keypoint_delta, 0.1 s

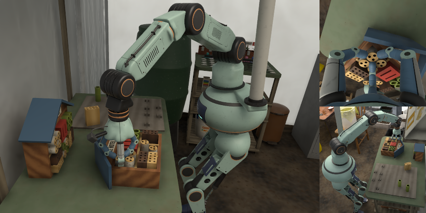R -93 495 645, 2 100 1, -22 0 97, 25, tips 0 -21 133, 17 9 133, -18 10 133. Base. Camera 581, 3 43 90, 100 -7 0

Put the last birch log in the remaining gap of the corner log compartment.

R500500500502500493498500507t500497500i503502500m497501500 B500500500
